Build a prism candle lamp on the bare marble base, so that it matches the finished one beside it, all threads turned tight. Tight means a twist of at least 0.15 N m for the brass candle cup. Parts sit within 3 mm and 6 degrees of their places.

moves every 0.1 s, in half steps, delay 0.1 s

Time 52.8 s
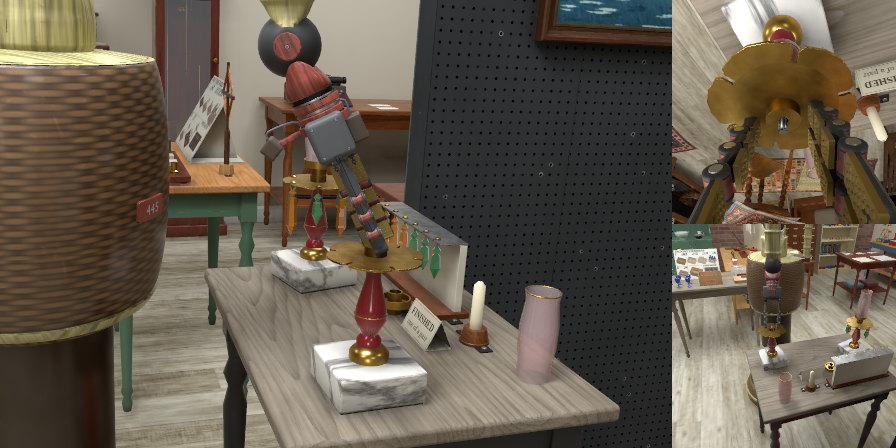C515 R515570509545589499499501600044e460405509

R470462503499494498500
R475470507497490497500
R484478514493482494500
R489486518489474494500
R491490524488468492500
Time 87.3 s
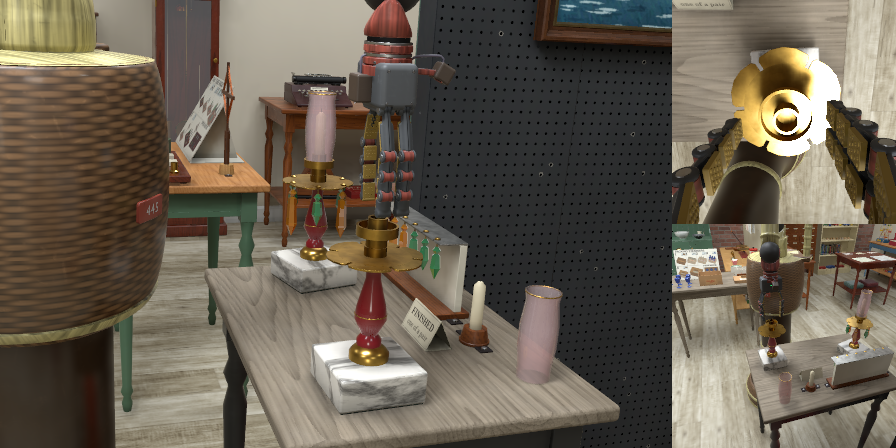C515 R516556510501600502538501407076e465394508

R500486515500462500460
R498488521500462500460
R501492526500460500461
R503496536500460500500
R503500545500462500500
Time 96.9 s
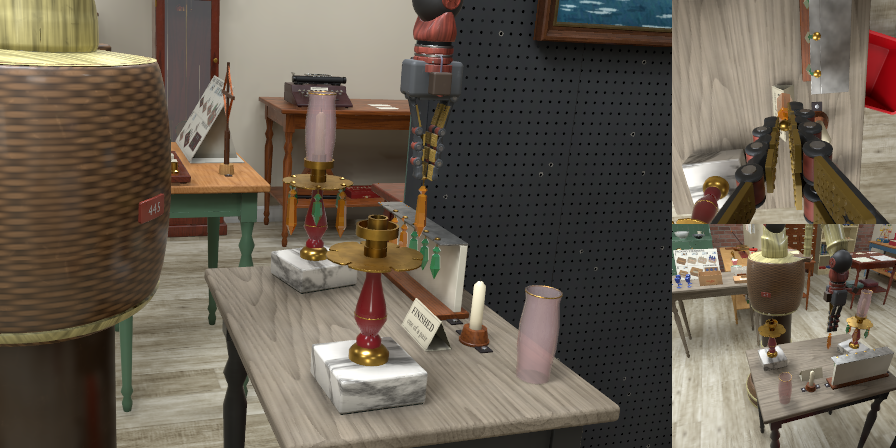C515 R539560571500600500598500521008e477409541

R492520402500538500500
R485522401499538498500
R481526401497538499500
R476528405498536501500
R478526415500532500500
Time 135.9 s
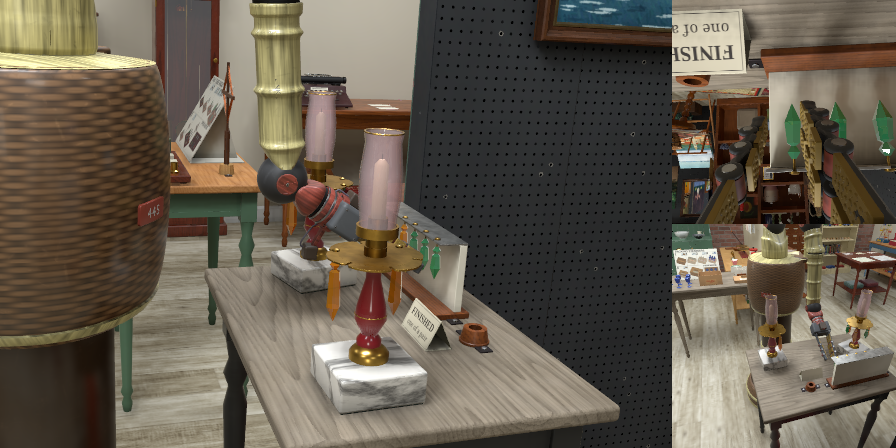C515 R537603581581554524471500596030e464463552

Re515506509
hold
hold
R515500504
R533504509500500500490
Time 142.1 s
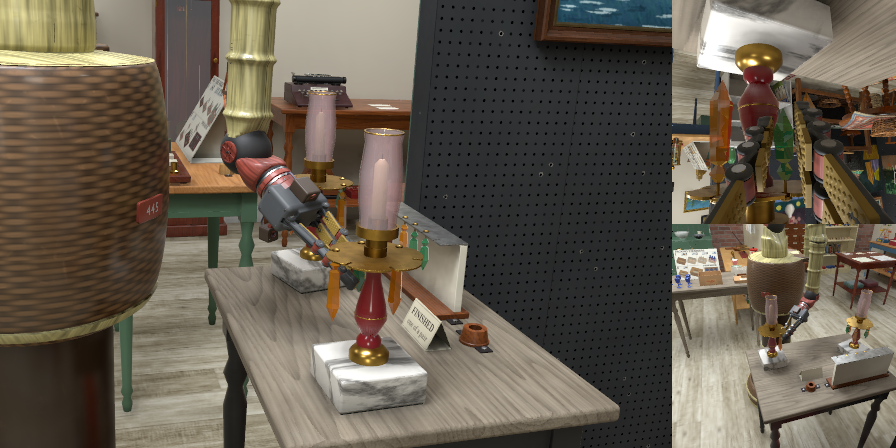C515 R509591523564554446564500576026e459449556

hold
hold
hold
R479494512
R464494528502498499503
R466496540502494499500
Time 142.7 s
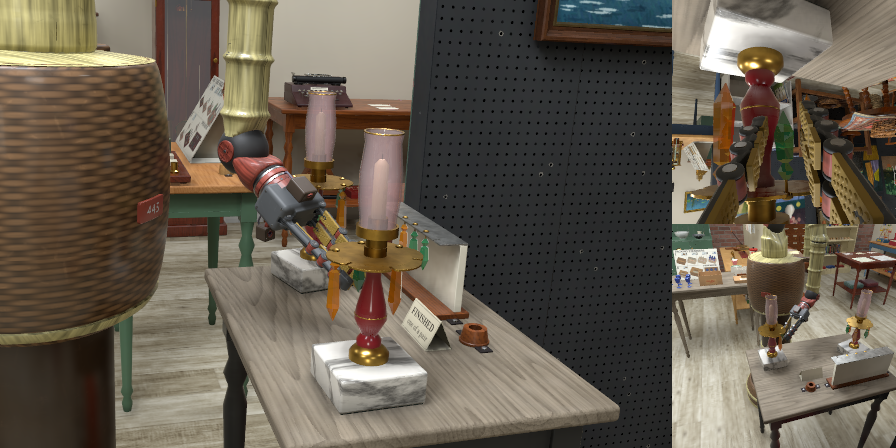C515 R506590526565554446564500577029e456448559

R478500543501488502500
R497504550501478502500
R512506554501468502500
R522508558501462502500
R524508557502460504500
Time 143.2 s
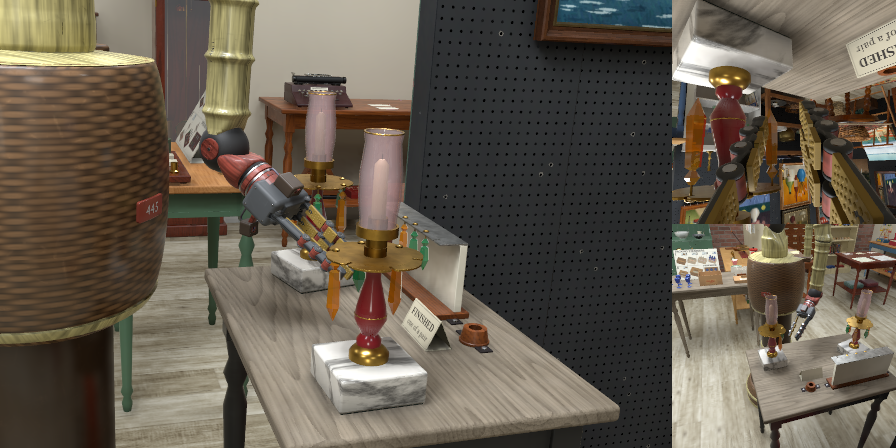C515 R506592540574555462546500589030e451449563

R526508556502460504500
R528508555501460502500
R529508553503460501500e522510485
R530508550502458504500e530508479
R530510550502458504500
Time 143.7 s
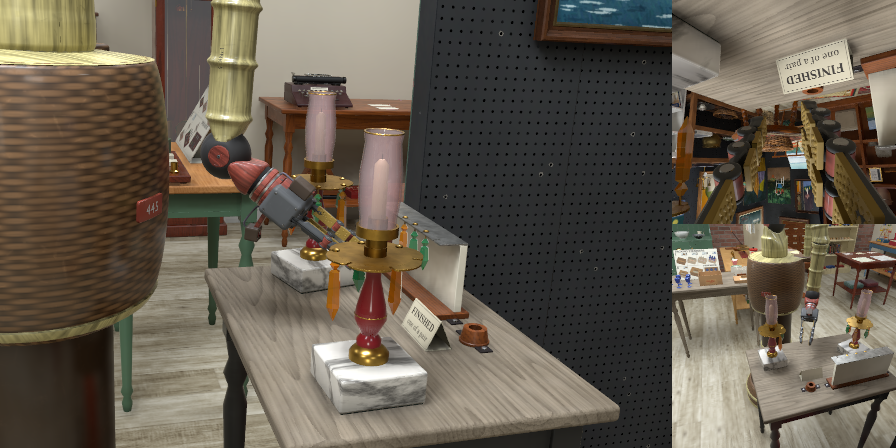C515 R514595555581558490511501599032e455451559

R531510552502458504500
R531508554501460502500
R534508555501460502500
R535510557500458504500
R537510560500458504500
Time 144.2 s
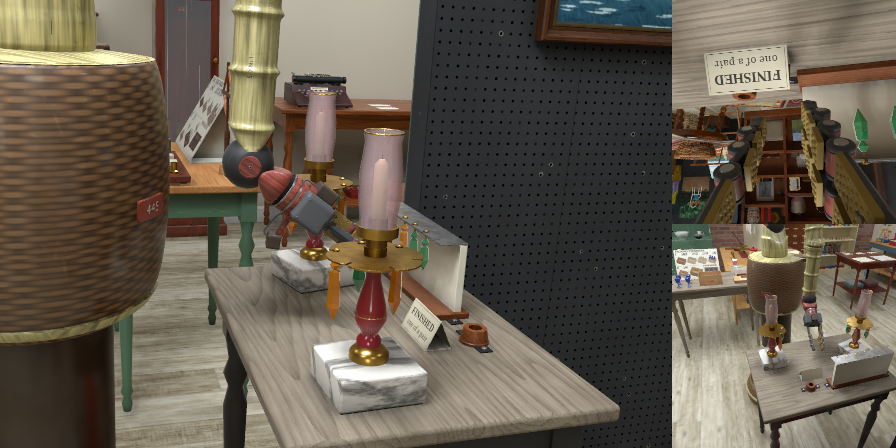C515 R522599568579560516479501598032e461453553

R539510561501458502500
R537512562501458502500
R536510558499460503500
R534508555499464503500
R526506543499472503500
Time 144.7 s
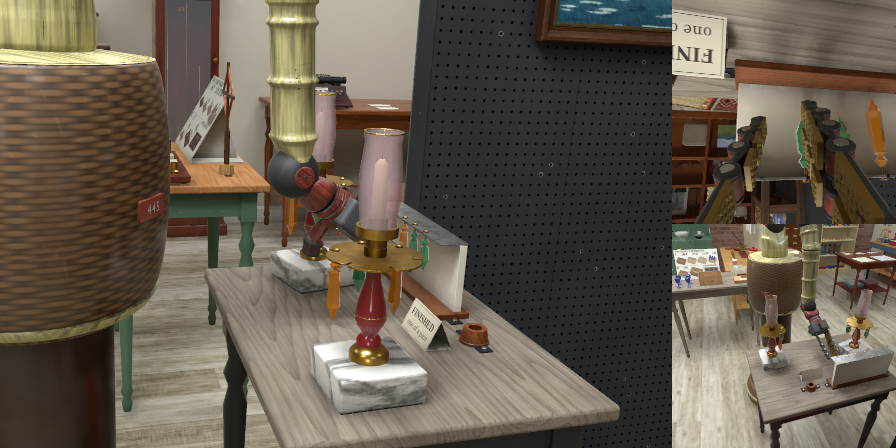C515 R533603586565562544443501582032e471457546

R518502529499480503500
R509498514501488502500
hold
hold
R497494499
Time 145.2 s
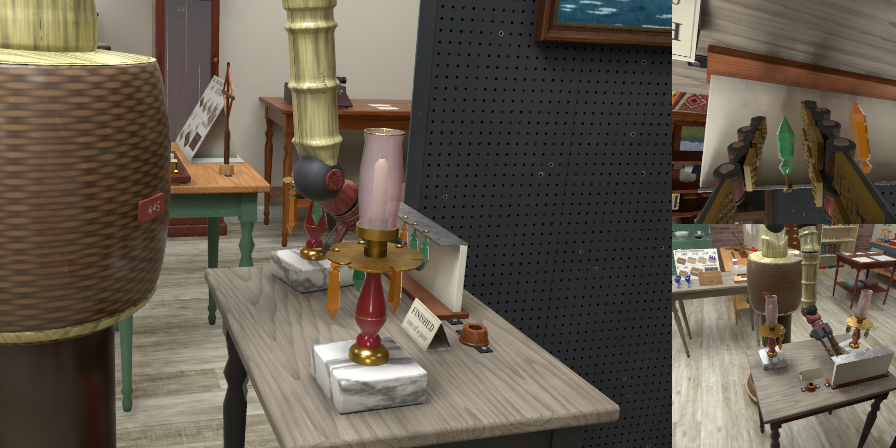C515 R536604590560563550436500577032e473458545

R501496502
R513498514
R524502524500500500490
R530502526
R525500521
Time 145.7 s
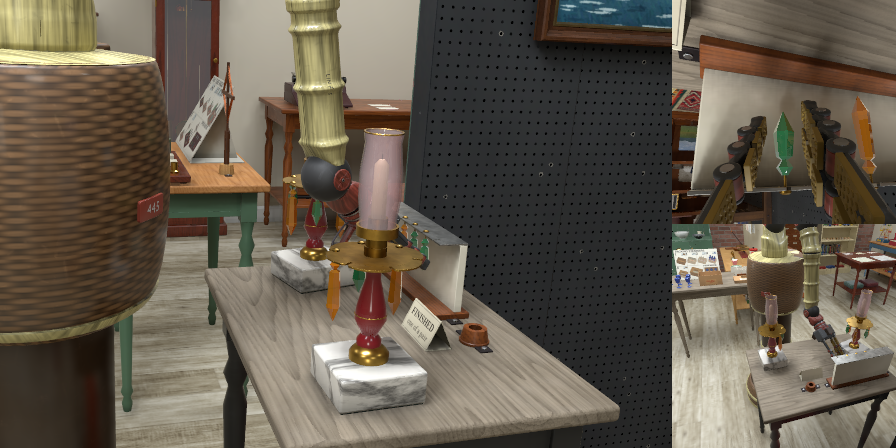C515 R540605594560563550436500577032e475460547

R515496513
hold
hold
R497496497500500500495
hold
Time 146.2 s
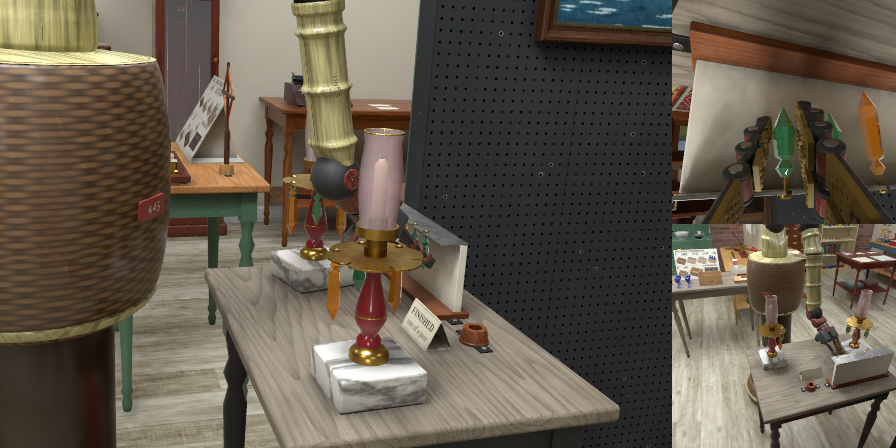C515 R542605596560563550436500577020e475461547

R497496499500500500495
hold
hold
hold
R489494496
R479492492
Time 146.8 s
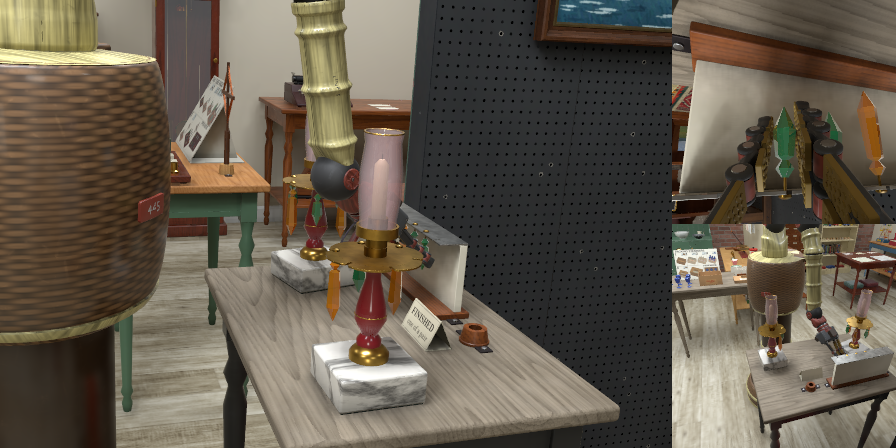C515 R542605596559563550436500577019e475460547

R467492486
R459492482
R454492473501496497500
R456492461501494497500
R452492443500494500500
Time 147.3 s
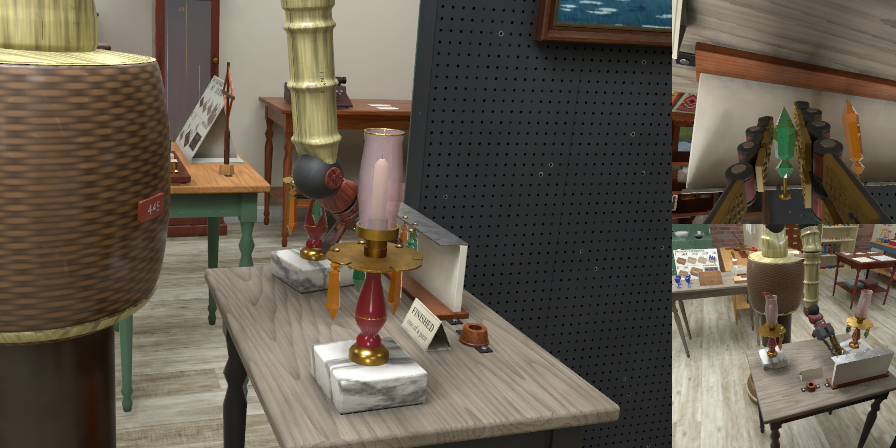C515 R533604591559563551435500576019e473457545

R448490429500492500500
R440488418500490500500
R437488410500490500500
R436488409500490500500
R436490409500490500500
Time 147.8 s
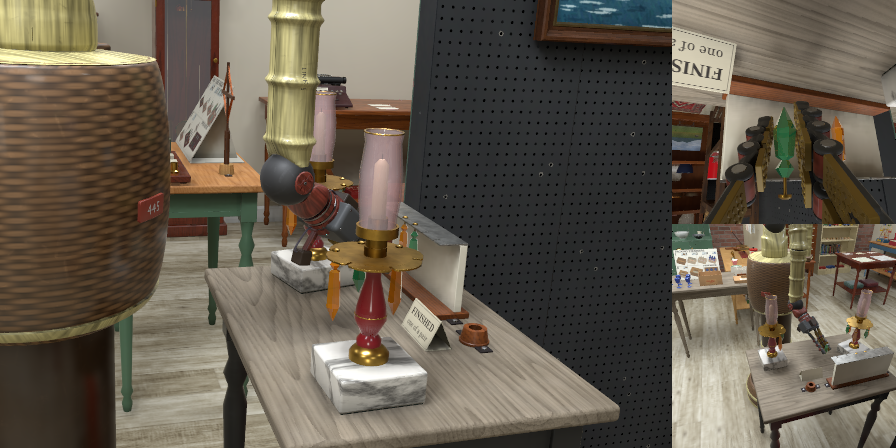C515 R518602571555563555429500570019e474453529

R436490409500492500500
R438488410502492499500
R438490408500494500500
R439488407500494500500
R437488406
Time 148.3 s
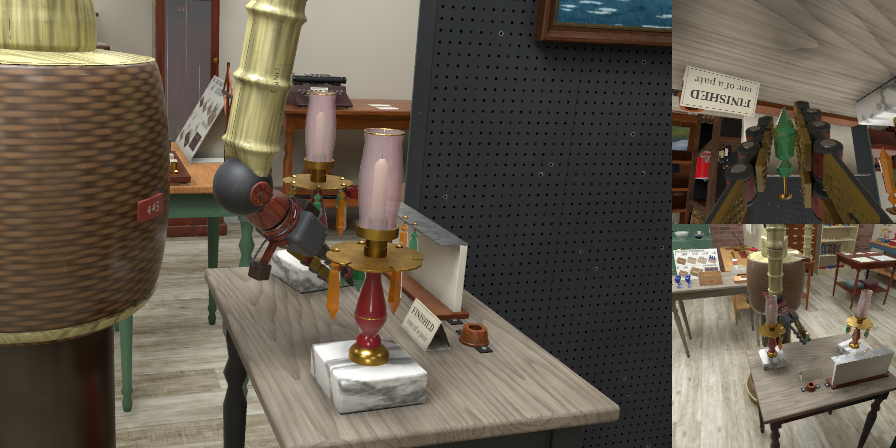C515 R502599547551563559424500565019e474451503

R440488404
R448488401499502498500
R457486397500504500500
R471484394498508501500
R489480390498510501500
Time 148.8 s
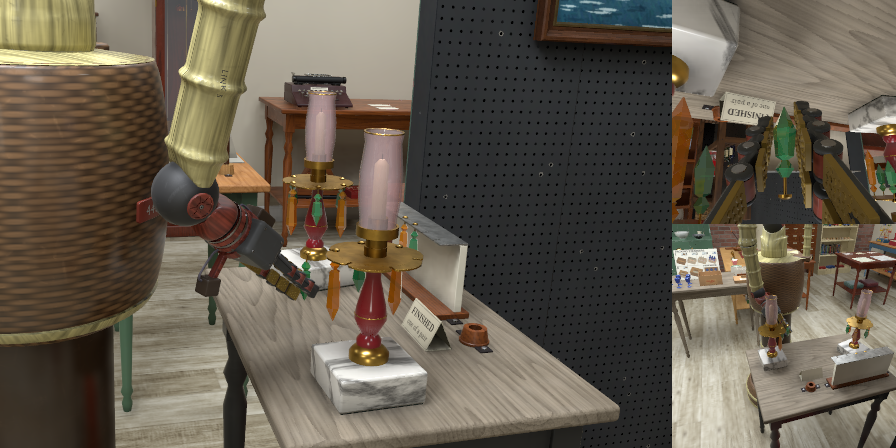C515 R488596522552562559425500566019e465449471

R510478392498510501500
R527478397500510500500
R538480410498508501500
R539480427498508501500
R536482448
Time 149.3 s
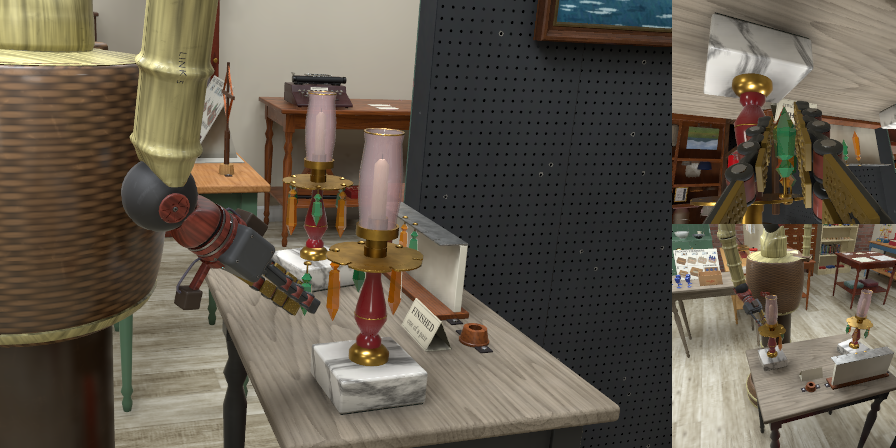C515 R492591498556562554430500572019e458444456

R529486467
R525492488500502500500
R520494506
R511496510
hold
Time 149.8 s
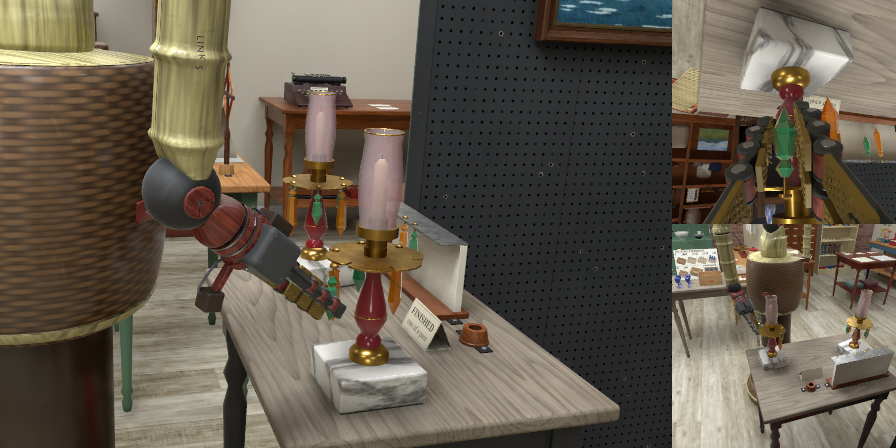C515 R500589491557563553432500574019e460440455

hold
hold
R506496508
R513496518
R515498522
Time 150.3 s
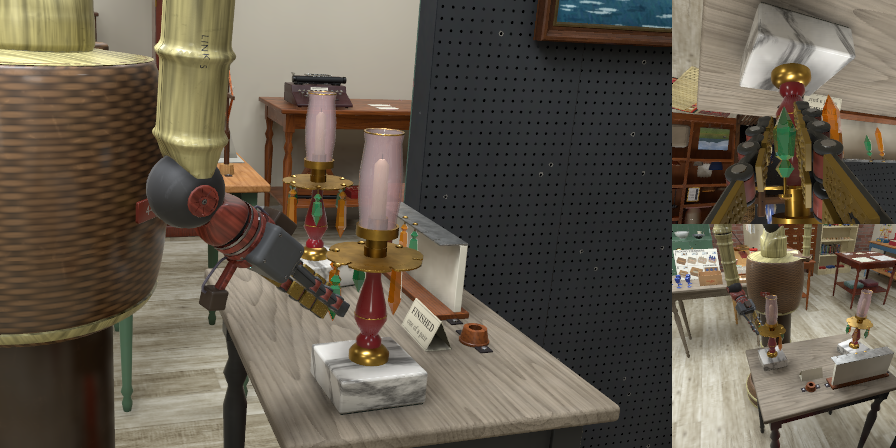C515 R501589492557563553432500574019e461440457

R512498521
R510498517
R509500514
hold
hold
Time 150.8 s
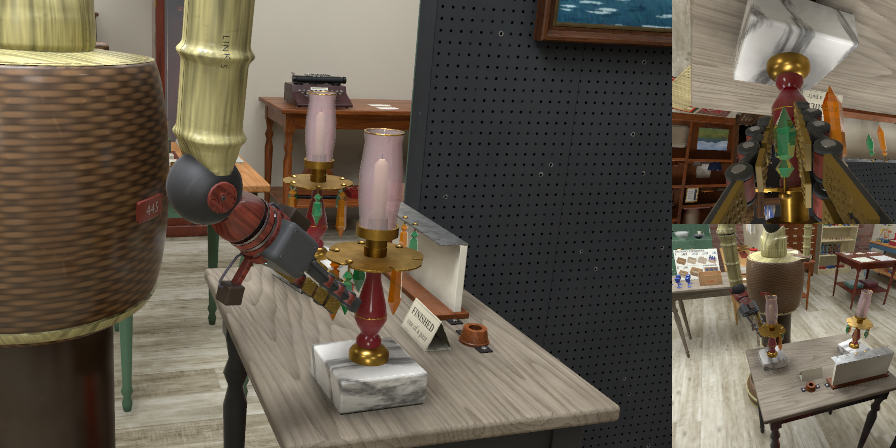C515 R505589497557563553432500574019e464441461

hold
R498498501
R498500501500500500512
R498500501
hold
hold
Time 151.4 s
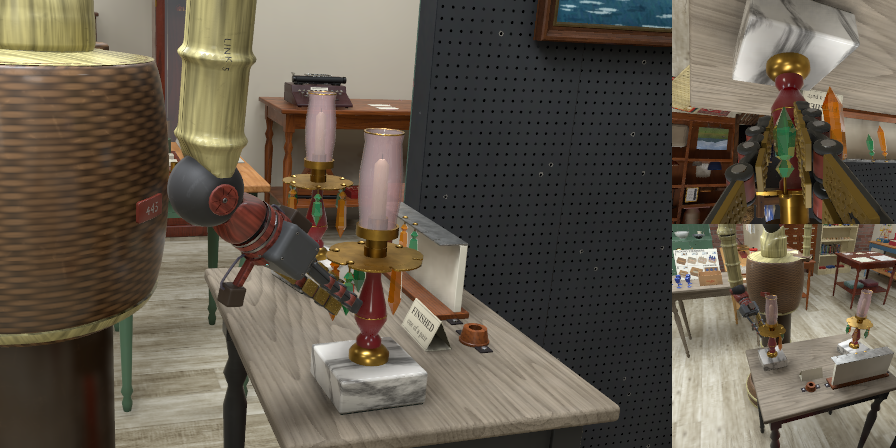C515 R505589497557563553432500574019e464441461

hold
hold
hold
hold
hold
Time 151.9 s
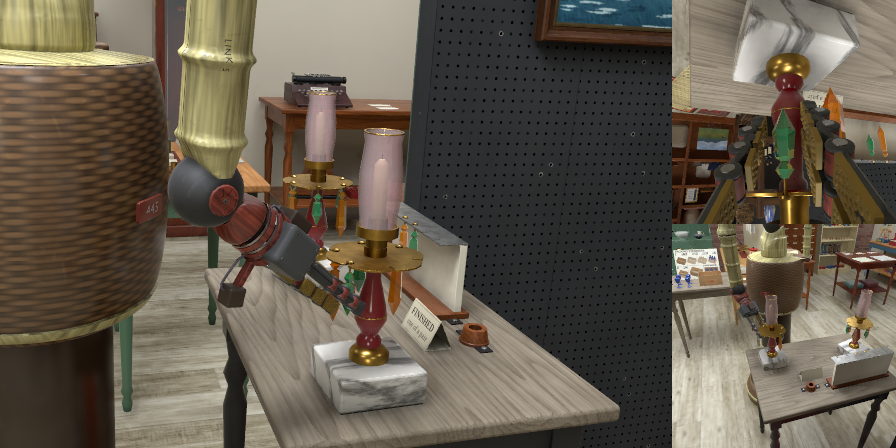C515 R505590497557563553432500574031e464441461

hold
R498498501
hold
R499498503
R499498503
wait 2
R483496486
R465496472
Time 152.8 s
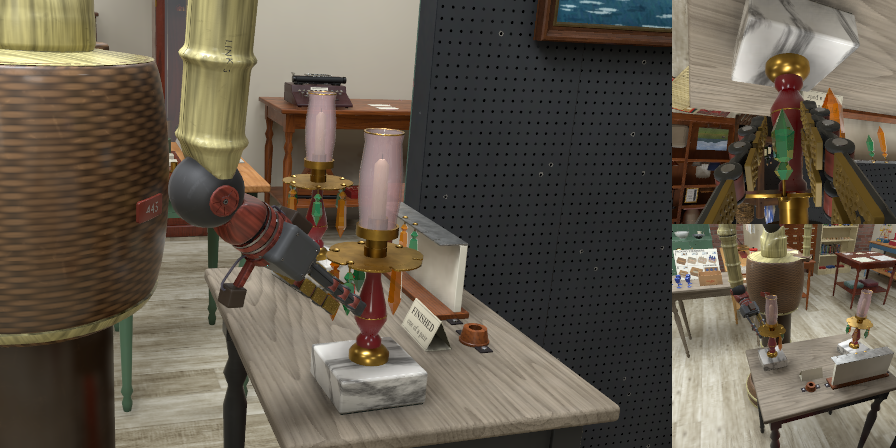C515 R504590496557563553432500574031e463442460

R452496473
R449500486500498500500
R440508508500494500500
R434514533500490500500
R445514563502488499500
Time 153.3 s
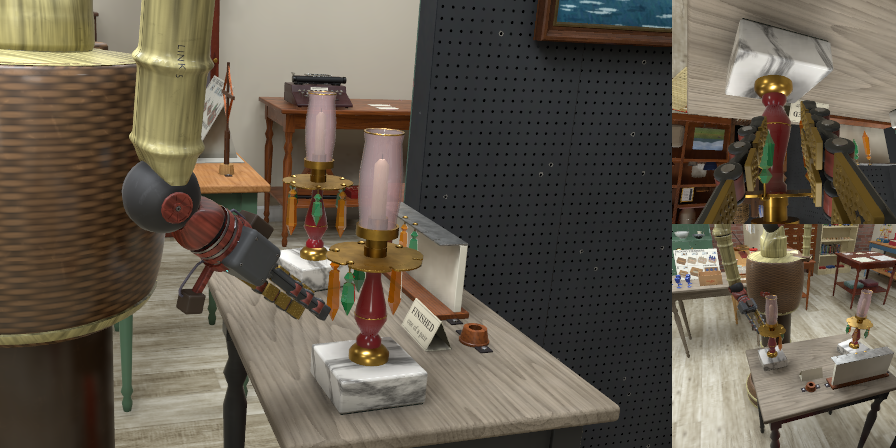C515 R489591495555562555430500571031e456444452

R466512584503484497500
R490510602503482497500
R508506609505484496500
R518502611506486495500
R526500609506488495500
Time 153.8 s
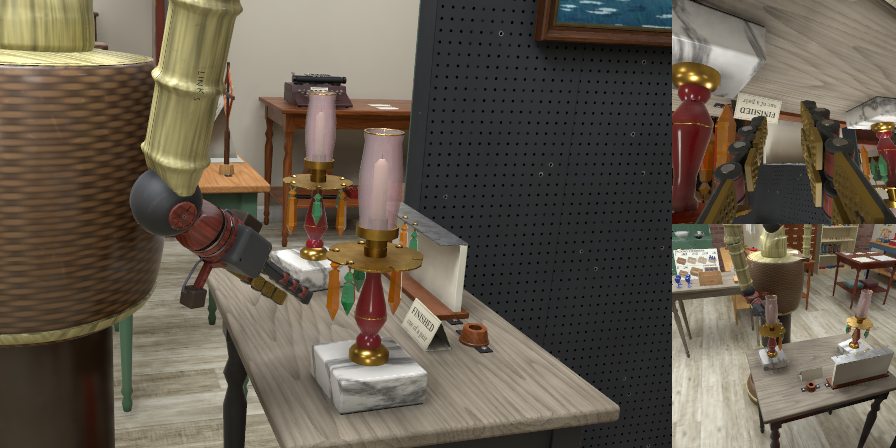C515 R487594518550559564421500561031e464449464

R532500607506490495500
R533500604506492495500
R540502601506494495500
R545504598506496495500
R549504596507498497500
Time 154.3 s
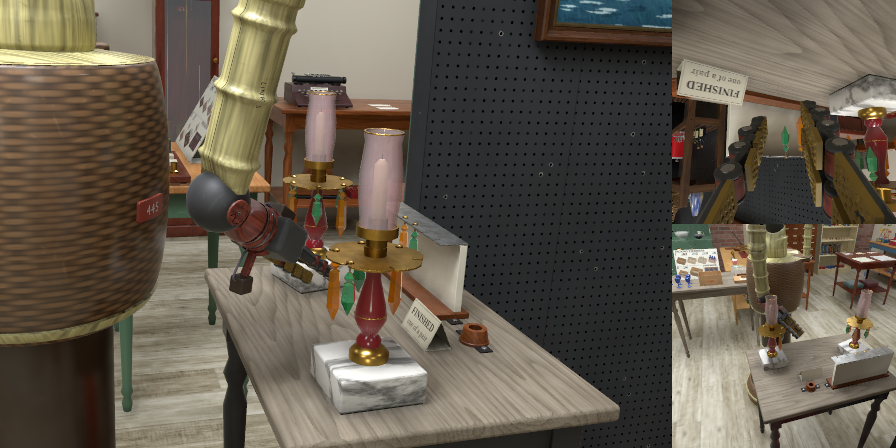C515 R498596548546554570416500555031e477455498

R553504595507498497500
R556506593506498495500
R557508590505500496500
R558508588505502497500
R561508589505504497500
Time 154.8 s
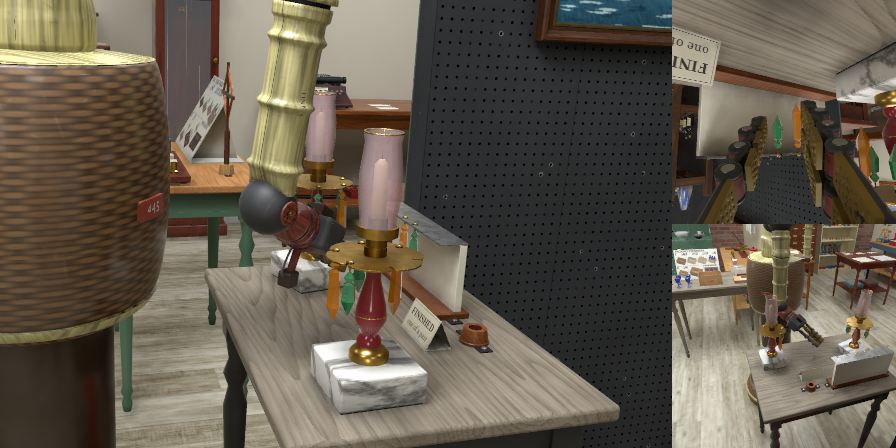C515 R513600573547549573416500554031e480461522

R562510586
R564510585503504497500
R564508581503504497500
R558508572504504498500
R546504556
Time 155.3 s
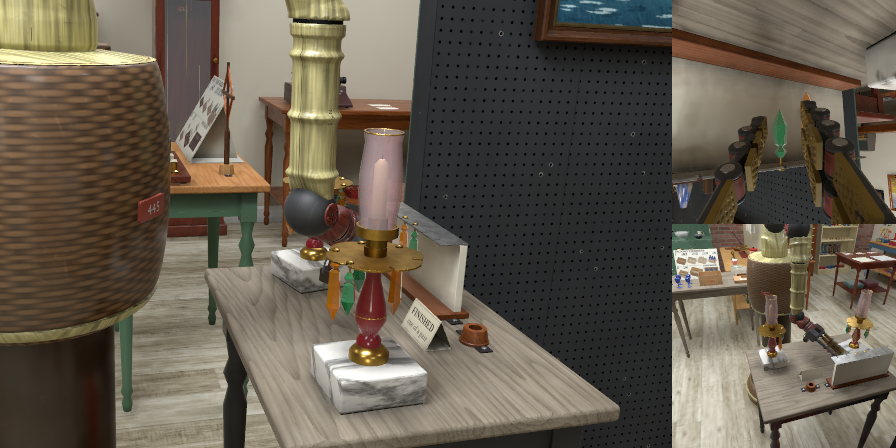C515 R528603593550546573417500556031e480467536

R530502537502502499500
R517496518
hold
hold
hold
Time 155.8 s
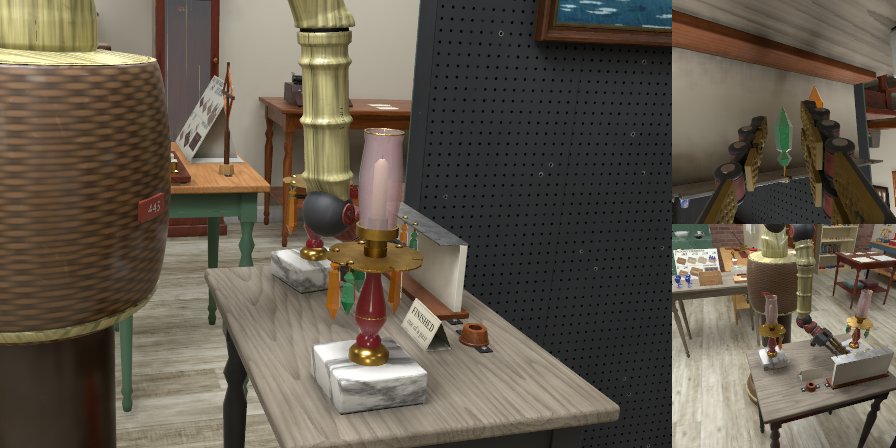C515 R534605600551545573418500557031e480470541

hold
hold
hold
R498494496
hold
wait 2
